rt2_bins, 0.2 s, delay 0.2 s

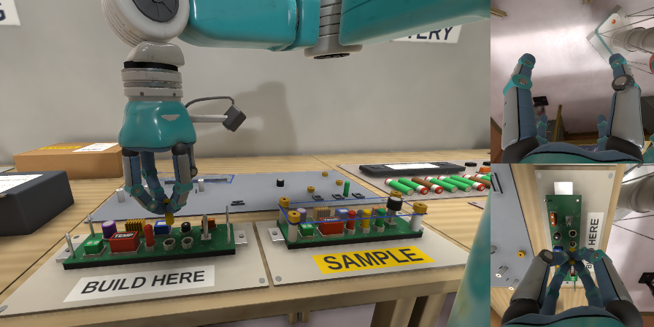R 380 -168 932, 0 0 -100, -12 99 0, 5, tips 0 -9 122, 9 0 121, 0 9 122, -9 0 122. L 312 399 1148, 0 0 -100, 0 -100 0, 126, tips 0 73 123, 73 0 123, 0 -73 123, -73 0 123. Base. Head -46 17. Camera 142 -67 1058, 67 -69 -29, -72 -70 0

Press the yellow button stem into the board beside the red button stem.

0 128 128 127 128 128 128 255 128 128 128 128 128 128 128 128 128 128 128 128 128 128 128 128 128 128 0 128 128 128 128 128 128 128 128 128 128 128 128 128 128 128 128 128
